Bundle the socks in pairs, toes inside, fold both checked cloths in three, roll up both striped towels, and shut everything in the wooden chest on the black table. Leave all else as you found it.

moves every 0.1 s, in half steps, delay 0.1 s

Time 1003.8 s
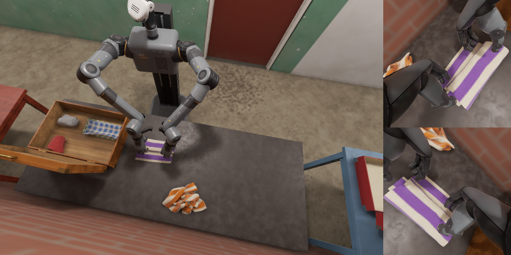C567 R425788335504595531499531405047t517515624i526578624m506578624r485579621e369683397 L463787330505595531546471584046t517484624i526422624m506422624r485422621e523681391

R505494532472500503500 L504496537473502504500e560502527
R506500531472502503500 L504502537475502506500e577536528
R506504531475502503500 L507506533475500506500e579554529
R505504529475500503500 L509504530473498504500e568552531
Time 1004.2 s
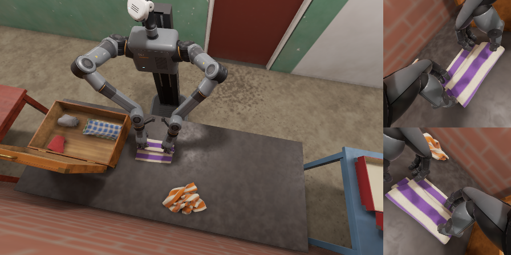C567 R426787341501599511498511401047t517515624i526578624m506578624r485579621e364681399 L464786337502599512548489587046t517484624i526422624m506422624r485422621e537686397

R505504529475500503500 L509504530473500504500
R506502528475500503500 L509504527473500504500
R505502519483500502500 L506502515482498503500
Re504500498 L505502504
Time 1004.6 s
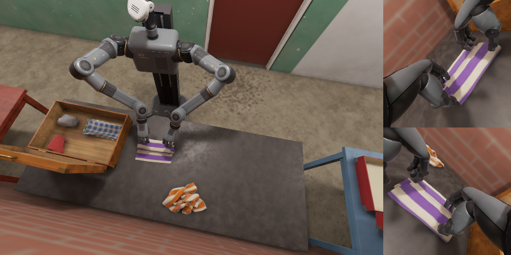C567 R427787347499600492498492400047t517515624i526578624m506578624r485579621e362685399 L465787343499600493548507588046t517484624i526422624m506422624r485422621e547694403

hold
hold
hold
hold
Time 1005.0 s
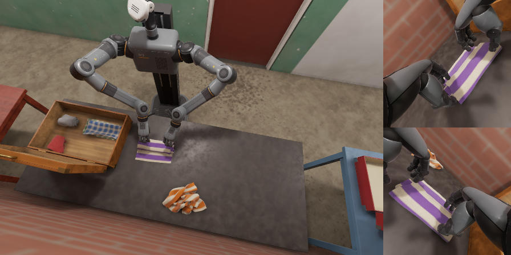C567 R428788347499600492498492400047t517515624i526578624m506578624r485579621e362685399 L465787343499600491547508588046t517484624i526422624m506422624r485422621e547695403

R493502477503498500500t500501500r500499500 L494502475503498500500t500499499r500501500
R486506453506498499500 L490506451506496499500t501493499i500503500m500502500
R482510442507496498500 L487508439506496499500t500498500i500501500
R482510442506496499500e509504495 L487508439506494499500t500495500i500503500r500501500
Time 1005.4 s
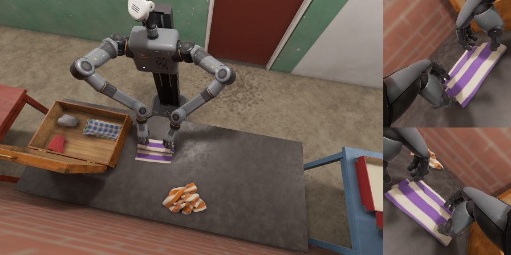C567 R426788341499600494499494400046t517516624i526578624m506578624r485578621e362686399 L464788336499600494545506589042t517481623i526423624m506423624r485423621e542695398

R484506444506496499500e516502492 L488506442506494499500t500502500i500500501
R485506445506496499500 L490506446506494499500t500502500
R486520450 L490518451504494498500
R486532453503498500500e499546489 L489528453e457514474
